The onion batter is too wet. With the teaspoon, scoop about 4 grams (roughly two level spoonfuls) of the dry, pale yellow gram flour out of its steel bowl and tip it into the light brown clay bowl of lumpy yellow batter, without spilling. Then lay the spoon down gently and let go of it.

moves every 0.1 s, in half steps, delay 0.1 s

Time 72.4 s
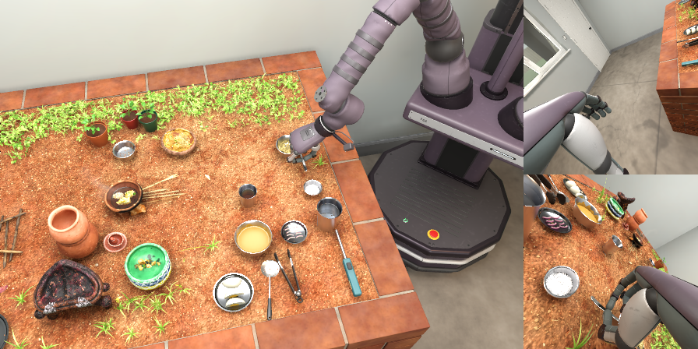C553 R526781470493598519407501463000t519532621i518549625m507538565r491536557l477536552e593657515 L674724362500600500555500584114t515524637i521391641m504391641r487390636l472389618e727644463

R536496521500452502500t501509496i502490493e509480537
R535496523500452500500e509482539
R533496525500454500500i500489492e507484539
R530496528500454500500t500508498i498488491e510486533
R528496530500454500500e505488536
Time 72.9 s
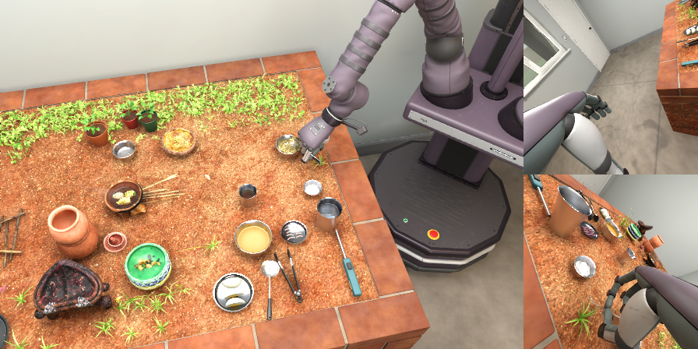C553 R533780474486598515426500433000t519534620i520549625m507538565r491536557l477536552e596652523 L674724362500600500555500584114t515524637i521391641m504391641r487390636l472389618e727644463

R525496533500452500500t500506499i502490492e499490545
R520496536500452500500i499489491e494494550
R516498537500454500500e493496544
R501498531500460500500i502490493e495500521
R468498521500474500500e490508489
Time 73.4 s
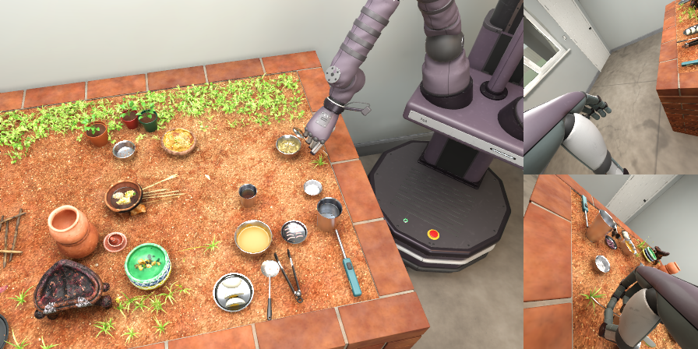C553 R537779481482598510454500411000t519535620i517548624m507538565r491536557l477536552e596650533 L674724362500600500555500584114t515524637i521391641m504391641r487390636l472389618e727644463

R436498509500490500500e483516463
R410500498500504500500e477524443
R399500493500510500500e473532434
R393498490500514502500e472538431
R389498489500514502500e469544433
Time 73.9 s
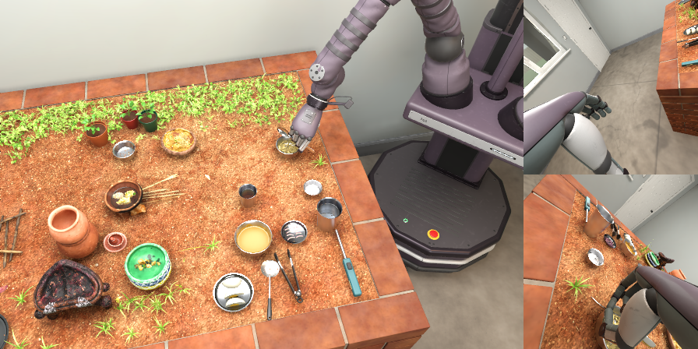C553 R524779483481598508462500408000t519535620i517548624m507538565r491536557l477536552e592654526 L674724362500600500555500584114t515524637i521391641m504391641r487390636l472389618e727644463

R387498488498514501500e465550434
R385498490498516501500e463556435
R383498489498516501500t500505499i502490492e460562436
R383498489500518502500
R384498488500516502500
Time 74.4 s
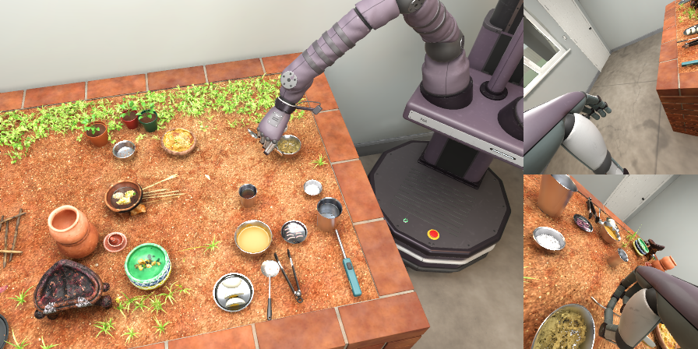C553 R499779480482598510452500412000t519535620i517548624m507538565r491536557l477536552e585665511 L674724362500600500555500584114t515524637i521391641m504391641r487390636l472389618e727644463

R387498488500516502500
R391498489498516501500
R397498491498516501500
R401496492498516501500
R405496491498514501500
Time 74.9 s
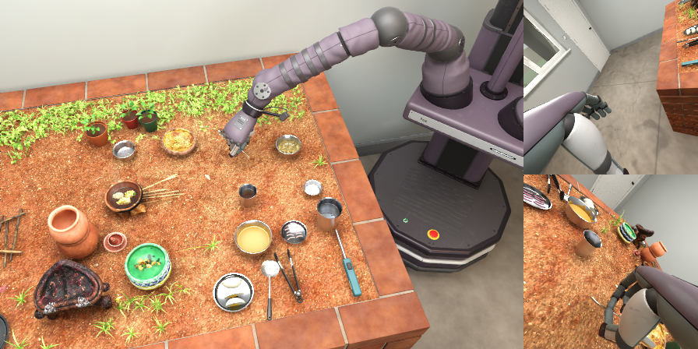C553 R475779478484598512441500419000t518535620i517547623m507538565r491536557l477536552e575682501 L674724362500600500555500584114t515524637i521391641m504391641r487390636l472389618e728644463

R409496492496514501500
R413496493496514499500
R418496492496516499500t500505500i503489492
R426494492492516498500
R438490491487518495500
